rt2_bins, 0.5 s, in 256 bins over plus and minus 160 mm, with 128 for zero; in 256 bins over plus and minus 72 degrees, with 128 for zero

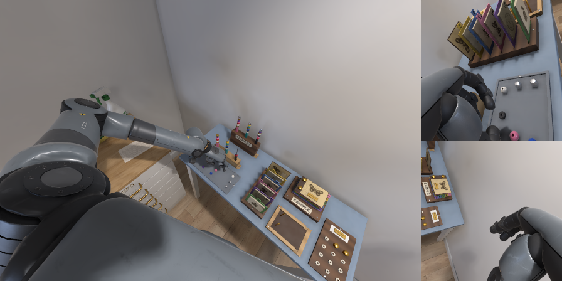R 253 -681 1362, -25 -12 -96, 93 24 -28, 96, tips 17 -13 122, 29 106 123, 6 107 125, -18 107 121. L 462 130 878, 1 1 -100, -26 97 0, 11, tips 17 -27 108, 26 -66 108, 6 -44 75, -13 -40 67. Base. Head 22 53. Camera 118 27 1559, 56 22 -80, 37 -93 0

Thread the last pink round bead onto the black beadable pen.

0 128 128 128 128 128 128 0 128 128 128 128 128 128 128 128 128 128 128 128 134 129 96 127 128 123 225 128 128 128 128 128 128 128 128 128 128 128 128 128 128 128 128 128
